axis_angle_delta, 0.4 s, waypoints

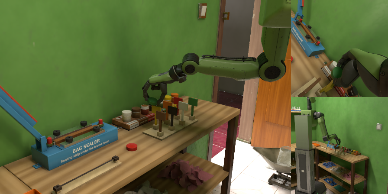R 478 -291 948, 24 -16 -96, 96 -7 26, 36, tips 15 21 124, 23 72 125, 6 71 125, -10 42 56. Base. Camera 222 816 1320, 24 -92 -30, -97 -26 1

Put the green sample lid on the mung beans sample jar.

position: -3.3 -15.8 0.3; rotation: 0.52 -0.23 -0.82 25.8; gripper: 2.1; thumb: 0.1 1.1 -0.2; index: -0.1 -0.5 -0.1; middle: 0.0 -0.6 -0.2; ring: 0.0 0.0 0.0
